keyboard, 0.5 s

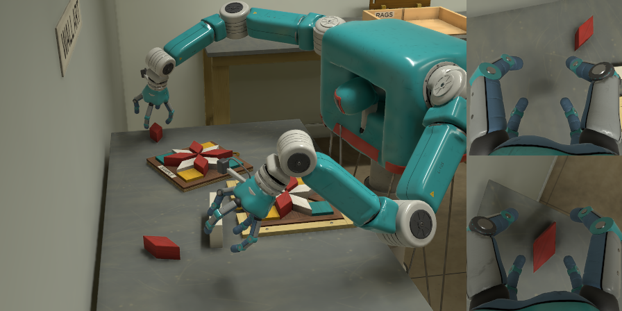R -273 689 1819, -22 92 34, 94 29 -16, 89, tips 0 -51 123, 51 0 123, 0 52 123, -51 0 123. L -30 622 1013, -64 77 5, -50 -46 74, 75, tips 0 45 123, 44 0 123, 0 -44 123, -44 0 123. Base. Camera 759, -1 42 91, 100 2 0

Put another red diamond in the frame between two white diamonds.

R> a1 f9 w1 e1 x10 thumb 0 5 0 index -6 0 0 middle 0 -6 0 ring 6 0 0
